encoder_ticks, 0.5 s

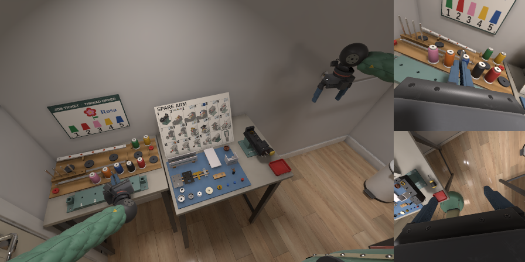R joints 86 58 -79 106 -90 98 -132, 754 -341 1189, 0 0 -100, 0 -100 0, 110. L joints 39 91 -84 118 -32 -59 129, 604 682 950, 88 41 -24, 43 -90 2, 6. Torso joints 801. Base. Camera 125 361 1722, 68 -9 -73, -13 -99 0
3024,2711,1150,3256,1021,3158,542,110,2489,3086,1093,3388,1683,1381,3517,6,801,0,0,2048

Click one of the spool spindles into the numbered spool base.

3024,2711,1150,3257,1021,3158,542,110,2448,3036,1065,3353,1503,1209,3602,0,801,0,0,2048
